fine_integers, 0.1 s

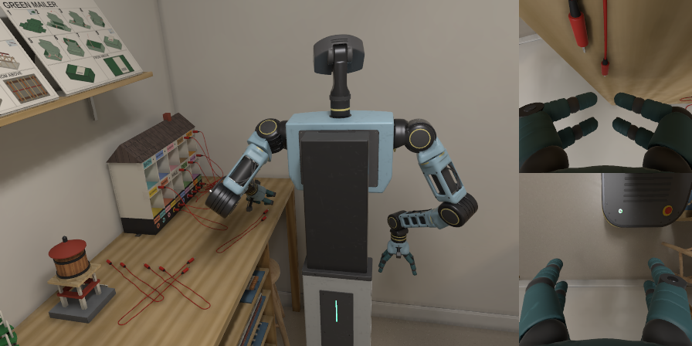R 264 -200 657, 0 0 -100, 0 100 0, 112, tips 19 -66 131, 19 66 131, -19 66 131, -19 -66 131. L 344 361 902, 70 -17 -69, 23 97 -1, 18, tips 19 17 109, 19 -17 109, -19 -17 109, -19 17 109. Base. Camera -1249 -124 1681, 89 28 -36, 27 -96 -8
26425,-19972,65737,1,-31405,25,11170,1857,-6587,13115,1857,6572,13120,-1857,6572,13120,-1857,-6572,13120,34365,36075,90160,2724,23211,-1233,1809,1853,1727,10894,1857,-1702,10908,-1857,-1711,10889,-1857,1673,10905,0,0,0

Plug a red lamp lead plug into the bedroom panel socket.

26445,-19969,65728,1,-31397,27,11170,1857,-6583,13117,1857,6567,13123,-1857,6567,13123,-1857,-6567,13123,34522,36018,88080,2824,23204,-1282,1788,1853,1723,10899,1857,-1705,10927,-1857,-1653,10895,-1857,1614,10922,-6,14,6
